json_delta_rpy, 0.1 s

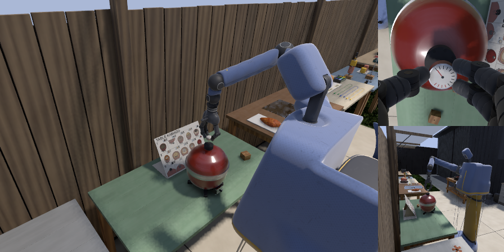R 650 -233 403, 3 -2 -100, 100 -1 3, 29, tips 0 -26 176, 15 24 178, -15 27 178. Base. Camera -162 720 1211, 62 -59 -51, -68 -74 3

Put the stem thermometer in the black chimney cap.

{"arm": {"position": {"x": -0.4, "y": 0.0, "z": -5.2}, "grip": 0.09}}
